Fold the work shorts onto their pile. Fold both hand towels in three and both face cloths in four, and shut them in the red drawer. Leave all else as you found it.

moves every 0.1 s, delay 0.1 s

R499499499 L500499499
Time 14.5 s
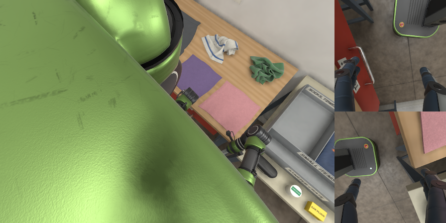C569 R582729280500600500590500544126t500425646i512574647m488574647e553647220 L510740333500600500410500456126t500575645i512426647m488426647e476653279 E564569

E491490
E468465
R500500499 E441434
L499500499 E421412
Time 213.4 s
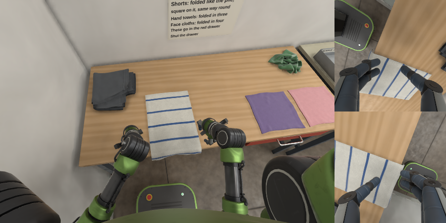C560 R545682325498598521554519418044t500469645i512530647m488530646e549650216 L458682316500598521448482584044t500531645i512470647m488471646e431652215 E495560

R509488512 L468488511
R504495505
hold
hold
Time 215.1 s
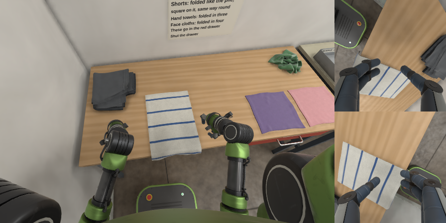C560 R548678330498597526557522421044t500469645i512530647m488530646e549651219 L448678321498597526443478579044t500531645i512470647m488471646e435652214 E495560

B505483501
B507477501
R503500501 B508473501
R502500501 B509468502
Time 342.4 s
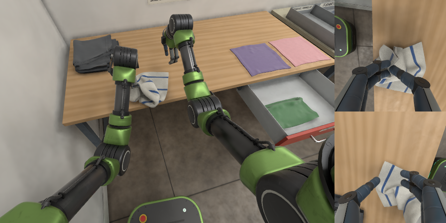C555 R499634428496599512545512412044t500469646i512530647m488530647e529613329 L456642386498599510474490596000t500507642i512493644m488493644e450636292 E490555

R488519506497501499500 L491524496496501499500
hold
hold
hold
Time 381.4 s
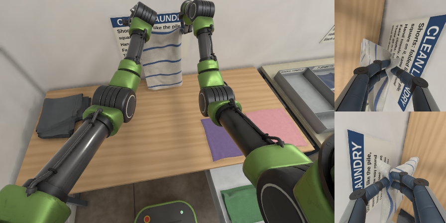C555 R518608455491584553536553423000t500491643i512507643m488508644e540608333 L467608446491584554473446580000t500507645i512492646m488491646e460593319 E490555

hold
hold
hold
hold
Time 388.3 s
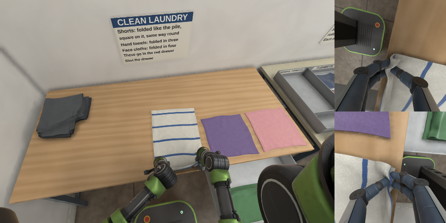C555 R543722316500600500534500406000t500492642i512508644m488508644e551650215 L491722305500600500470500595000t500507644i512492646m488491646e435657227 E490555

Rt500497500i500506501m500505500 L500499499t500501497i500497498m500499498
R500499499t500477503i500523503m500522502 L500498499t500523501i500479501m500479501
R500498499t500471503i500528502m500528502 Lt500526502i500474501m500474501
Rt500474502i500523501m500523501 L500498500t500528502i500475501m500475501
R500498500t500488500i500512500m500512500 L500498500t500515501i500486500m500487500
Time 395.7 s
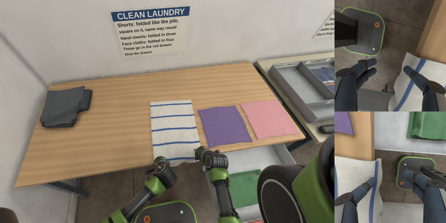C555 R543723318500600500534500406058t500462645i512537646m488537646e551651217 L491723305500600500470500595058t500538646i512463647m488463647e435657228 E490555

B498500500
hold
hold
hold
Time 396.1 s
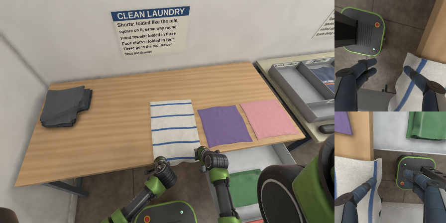C555 R543723318500600500534500406058t500462645i512537646m488537646e551651217 L491723305500600500470500595058t500538646i512463647m488463647e435657228 E490555

B493500500
B483500500
B477500499
B482500499
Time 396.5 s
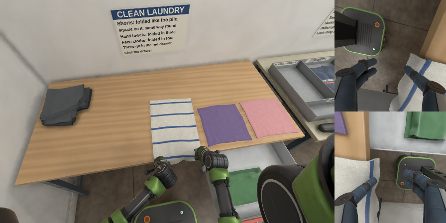C555 R543723317500600500534500406058t500462645i512537646m488537646e552650214 L491723304500600500470500595058t500538646i512463647m488463647e436657226 E490555

hold
hold
hold
hold
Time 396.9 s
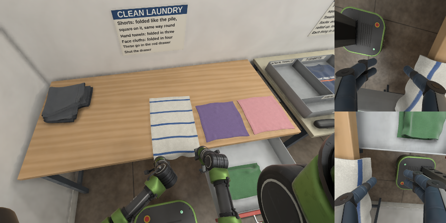C555 R543723318500600500534500406058t500462645i512537646m488537646e551651217 L491723305500600500470500595058t500538646i512463647m488463647e436657228 E490555

hold
hold
hold
hold
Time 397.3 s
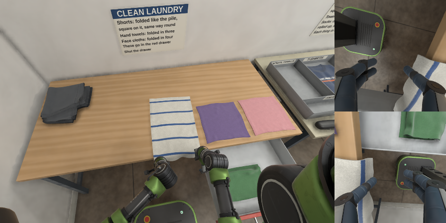C555 R543723318500600501534501406058t500462645i512537646m488537646e551651217 L491723305500600500470500595058t500538646i512463647m488463647e435657228 E490555

hold
hold
R499490505 L499490505
R498480509 L498480510
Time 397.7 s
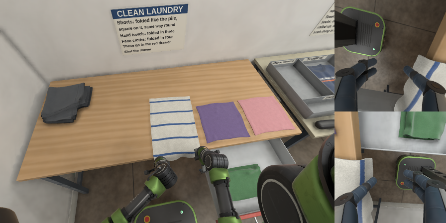C555 R543722318500600500534500406058t500462645i512537646m488537646e551651216 L491722305500600500470500595058t500538646i512463647m488463647e436657227 E490555

R498476515 L497476517
R497480520 L495480523500501500500
R495486528 L494486533500503500500
R494491535500501500500 L493491543500505500500
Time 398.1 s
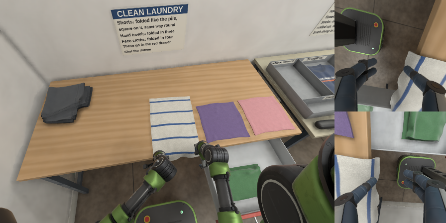C555 R542715325500600501533501406058t500462645i512537647m488537646e552653222 L489715313500600500471500596058t500538646i512463647m488463647e439658230 E490555

R493494543 L491494554500507500500
R492496549500502500500 L489495562500507500500
R491496552 L488496566500507500500
R491497551 L488497565501507500500
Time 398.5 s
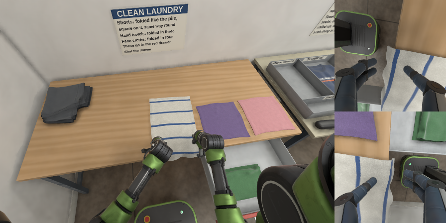C555 R539714340500600500532500405058t500462645i512537647m488537646e551657237 L486714332500600499479501598058t500538646i512463647m488463647e446657241 E490555

R491497546500501500500 L490498557501507500500
R492499539 L491499548501507500500
R494503531 L493503538501505500500
R496509524 L494509530501504500500
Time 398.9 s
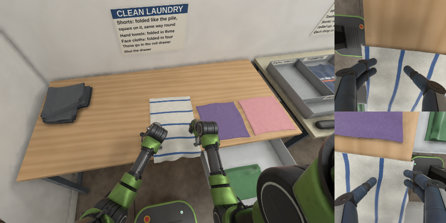C555 R537714354500600500531500405058t500462645i512537647m488537646e550658251 L483714349500600499486501599058t500538646i512463647m488463647e451655253 E490555

R497515519 L495516523501503500500
R497519514 L496519518
R498515510 L498515511501502500500
hold
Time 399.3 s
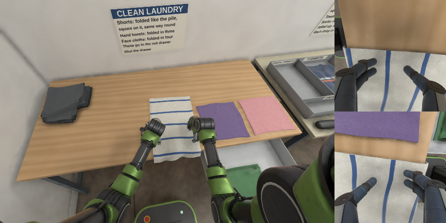C555 R536720360500600500531500405058t500462645i512537646m488537646e550658257 L482720356500600499489501599058t500538646i512463647m488463647e452653259 E490555

R499502501
hold
hold
hold
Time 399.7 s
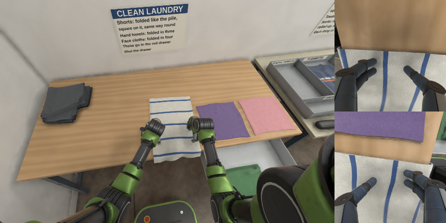C555 R536720360500600500531500405058t500462645i512537646m488537646e550658258 L482720357500600500490500599058t500538646i512463647m488463647e452653259 E490555

L499500499
R500502499 L499502499
R500504498 L499504498
R500505497 L499506498500499500500
R500505497 L500506498
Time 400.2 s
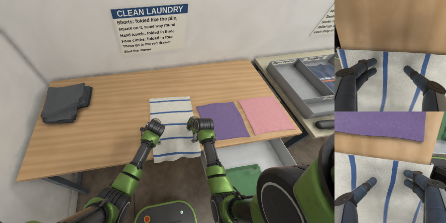C555 R536721360500600500531500405058t500462645i512537647m488537646e550658257 L482721356500600500490500599058t500538646i512463647m488463647e452653259 E490555

R500505498 L500505499
R500505499 L500504499
R500505499 L499505499
R500505500 L499505499
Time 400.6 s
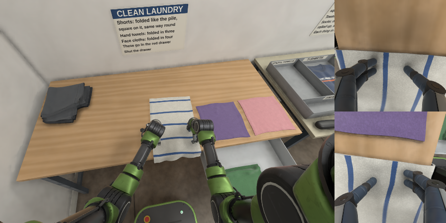C555 R536723360500600500531500405058t500462645i512537646m488537646e550658257 L482723356500600500489500599058t500538646i512463647m488463647e452653260 E490555

R499505499 L499505499
R500499499 L500499499
hold
Rm500500501
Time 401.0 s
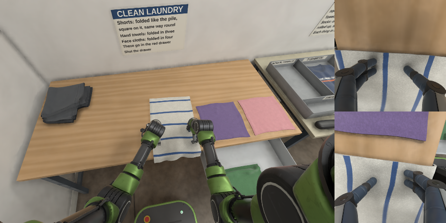C555 R536724360500600500531500405058t500462645i512537646m488537646e550658258 L482723357500600500489500599058t500538646i512463647m488463647e452653261 E490555

Rt500500501
Li500501499
Rm500499500
hold
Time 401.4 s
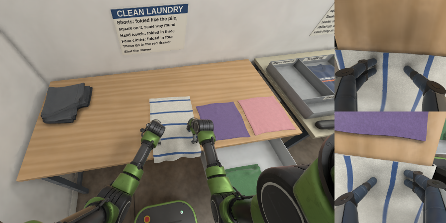C555 R536723360500600500531500405058t500462646i512537646m488537647e550658258 L482723357500600500489500599058t500538646i512463646m488463647e452653260 E490555

L499500499m500500499
R499501499 L499501499
L499502499i500500501
R499502499t500501499 L500503499
Rt500504499i500497500m500497500 Lt500497500i500502501m500503501
R500503499t500507499i500495500m500495500 Lt500493499i500505500m500505500
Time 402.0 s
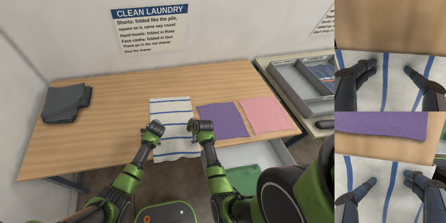C555 R536724360500600500531500405058t500462646i512537646m488537647e550658258 L482724357500600500489500599058t500538646i512464647m488463646e452653260 E490555

Rt500515497i500488498m500488498 Lt500484497i500512498m500512499
R500502500t500519495i500484497m500484497 Lt500479495i500517497m500516498
Rt500514497i500487498 L499502499t500485496
R499502500t500506500i500493500m500493500 Lt500494499i500508499
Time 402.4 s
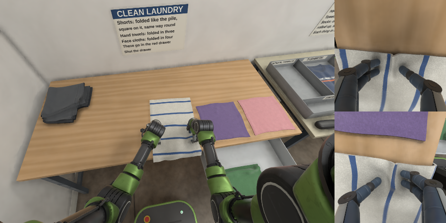C555 R536724360500600500531500405029t500479642i512524644m488525644e550658258 L482724357500600500489500599028t500520642i512476645m488475645e452653260 E490555

Rt500500502 L499502499t500500502i500503501
Rt500498502i500499501 Lt500502502i500501501m500501501
R500502499i500500501m500500501 Lt500503502i500499501
Rt500498501 Li500499501m500500501
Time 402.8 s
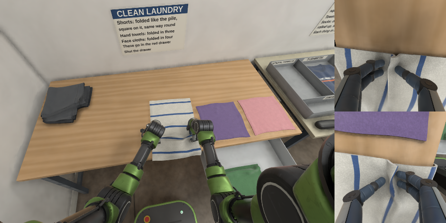C555 R536724360500600500531500405022t500481643i512520645m488520645e550658258 L482724357500600500489500599022t500518643i512480645m488479645e452653260 E490555

Rt500497501i500501501m500501501 Lm500499501
R499503499i500502501 Lt500503501
Rt500497501m500501501 L500503499i500498501m500499501
Rt500496501i500503501m500502501 Lt500504501i500497501m500498501
Rt500493502i500506502m500505502 Lt500507501i500494501m500495501
Rt500491502i500508502m500508502 Lt500509501i500492501m500493501
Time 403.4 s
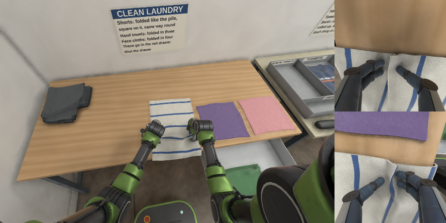C555 R536724361500600500531500405027t500478644i512521645m488522645e550658259 L482724357500600500489500599027t500522644i512479645m488478645e452653261 E490555

Rt500492501i500508501m500508501 L499502499t500508501i500492501m500492501
R500503498t500493501i500508501m500508501 Lt500507502i500492502m500492502
Rt500494501i500508501m500508501 L499503498t500506502i500492502m500493502
Rt500495501i500507501m500507501 Lt500505501m500494502
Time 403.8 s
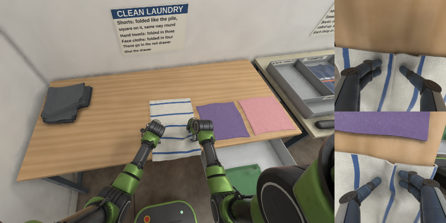C555 R536724361500600500531500405039t500471645i512527646m488527646e550658258 L482724357500600500489500599040t500530646i512473646m488473646e452653260 E490555

Rt500499500i500502501m500502501 Lt500501500i500497501m500497501
R500503498t500505499i500497500m500496500 Lt500494499i500503500m500503500
Rt500514496i500490498m500490498 L500503498t500488497i500508498m500508498
Rt500521493i500484496m500484496 Lt500483495i500513497m500513497
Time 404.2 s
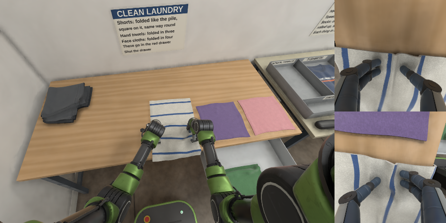C555 R536724361500600500531500405033t500475644i512526646m488526646e550658259 L482724357500600500489500599034t500525645i512474646m488474646e452653261 E490555

R500502499t500520493i500483496m500483496 Lt500484495i500514497m500514497
Rt500512497 Lt500488497i500511498m500511498
R500501499t500502501i500495500m500495500 L499502499t500496500i500505500m500505500
R499501499t500498503i500500502m500500502 Lt500501502i500501501m500501501
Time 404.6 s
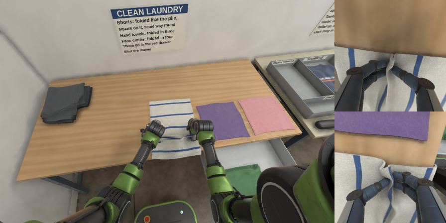C555 R536724360500600500531500405004t500491640i512512643m488512643e550658258 L482724356500600500489500599006t500510641i512487643m488487643e452653260 E490555

R499502499t500496503i500501502m500501502 Lt500504503i500499502m500499502
Rt500496503i500502502m500502502 L499503499t500504503i500498502m500498502
R500503499 Lt500504502
Rt500496502i500503502m500503502 Lt500503502m500497502
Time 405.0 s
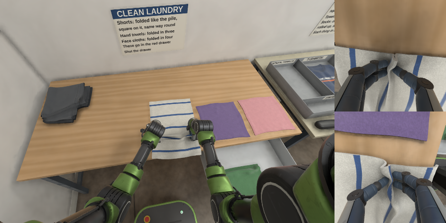C555 R536724361500600500531500405009t500487643i512513645m488513645e550658259 L482724357500600500489500599010t500513643i512487645m488487645e452653261 E490555

hold
Rt500496502i500504502m500504502 Lt500504502i500496502m500496502
Rt500493502i500506502m500506502 L499503498t500507502i500494502m500494502
Rt500492502i500508502m500508502 Lt500509502i500492502m500492502
Rt500492502i500509502m500509502 Li500492502m500492502
R500503497t500492502i500509502m500509502 Lt500508502i500492502m500492502
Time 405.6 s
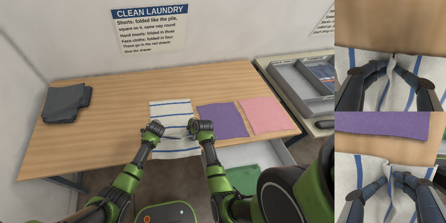C555 R536724361500600501531501405017t500482645i512516645m488516645e550658259 L482724357500600500489500599018t500519645i512483645m488483645e452653261 E490555

Rt500493502i500509502m500509502 Lt500507501i500492501m500492501
Rt500493501i500508502m500508502 L500503498t500506501i500493502m500492502
Rt500497500i500504501m500504501 Lt500503500i500496501m500496501
R500503498t500505499i500497500m500497500 Lt500494499i500503500m500503500
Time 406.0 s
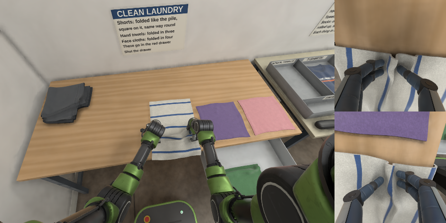C555 R536724361500600501531501405027t500477645i512521646m488521646e550658259 L482724357500600500489500599027t500523645i512479646m488479646e452653261 E490555

Rt500513496i500491498m500491498 Lt500485495i500510497m500510497
Rt500520492i500485495m500485495 Lt500478492i500516495m500517495
Rt500520491i500484494m500484494 Lt500481491i500516494m500516494
Rt500513494m500488496 Lt500488495i500511497m500511497
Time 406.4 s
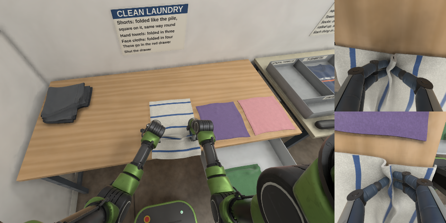C555 R536724360500600500531500405003t500491640i512511643m488511643e550658258 L482724357500600500489500599001t500508640i512489643m488489643e452653260 E490555

R499501499t500508497i500492498m500493498 Lt500493498i500507498m500508498
Rt500506498i500494499m500495499 L499502499t500496499i500505499m500505499
R499502499t500505499i500495499m500496499 Lt500498500i500503500m500503500
Rt500503500i500497500m500497500 L499503499t500501502i500501501m500501501
R499503499t500502500i500498500m500498500 Lt500502502i500499501m500500501
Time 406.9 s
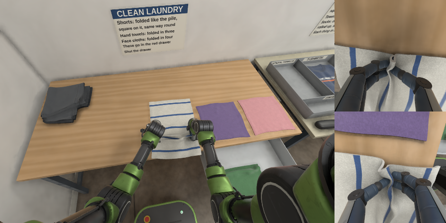C555 R536724360500600500531500405003t500491642i512511644m488511644e550658258 L482724357500600500489500599002t500509642i512489644m488489644e452653261 E490555

Rt500500501i500499501m500500501 Lt500503502i500499501m500499501
Rt500501500i500498500m500499500 Lt500501501i500500501m500500501
Rt500508497i500492498m500493498 Lt500493497i500506498m500506498
R500503499t500517492i500486495m500486495 Lt500485493i500512495m500513495
Rt500517491i500486494m500486494 L499503498t500482491i500515494m500515494
Ri500485494m500486494 Lt500483491m500515494
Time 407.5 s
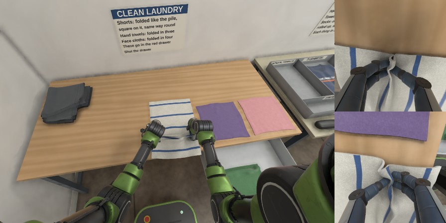C555 R536724361500600500531500405002t500491642i512511644m488510644e550658259 L482724357500600500489500599000t500508642i512491644m488491644e452653261 E490555

Li500514494
Li500514494
R499502499 L499503499
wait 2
R500497499 L500498499
R499491499 L500492499
R499486500 L500486500
R499481501 L500481501
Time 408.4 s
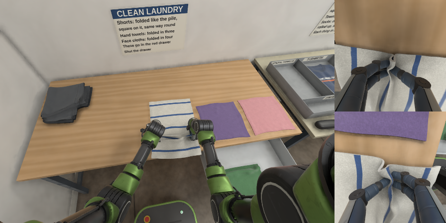C555 R536723360500600500531500405002t500491642i512510644m488510644e550658258 L482723356500600500489500599000t500508642i512491644m488491644e452653260 E490555

R499477500 L499478500t500483491i500514494
R499475501501500500500 L499475501501500500500
R498473503502499500500 L499473502502499500500
R497471505503498501500 L498470504503498500500m500514494
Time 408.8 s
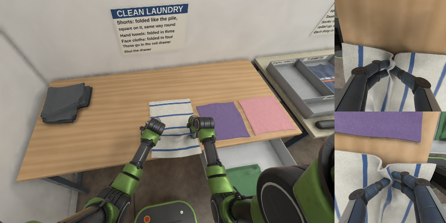C555 R536716361500600501531501405002t500491642i512510644m488510644e550658257 L482716357500600501489499599000t500508642i512491644m488491644e452653259 E490555

R496467508504497501500 L497467505504497500500
R495464510504497501500 L496465506505497500500
R494461513505497500500 L495462507505497501500
R493459514505498500500 L495460508505497501500
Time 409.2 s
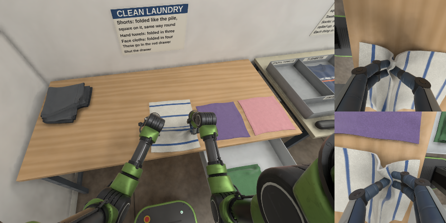C555 R534705364499600505534505406002t500491642i512510644m488510644e549658259 L481705359500600505486495599000t500508642i512492644m488492644e452654258 E490555

R493458515505498501500 L494458509504496501500
R493457516504497501500 L494457510504496500500
R493456517504497501500 L494456510504497500500
R493456517504497500500t500517491 L494455510505497501500
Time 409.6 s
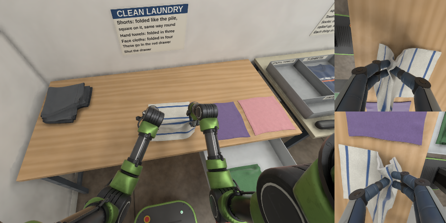C555 R532691369498599510537510408002t500491642i512510644m488510644e549657264 L479691363499599510482490598000t500508642i512492644m488492644e452653261 E490555

R492456517505497500500 L493456510505497501500
R492456516505497501500 L493456510505497501500
R493457515505497501500 L494457509504497501500
R493457514504497501500 L494458509504497501500
